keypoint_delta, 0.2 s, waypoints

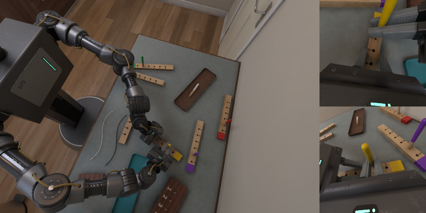R 76 805 94, 52 53 67, 79 0 -61, 10. L 33 851 117, 50 78 -38, -61 0 -80, 34. Base. Camera 869, 3 93 35, 100 -4 0

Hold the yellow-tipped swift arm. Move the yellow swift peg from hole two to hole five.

R501494499507500494492501506 L501501501521499526480499471 B500500500
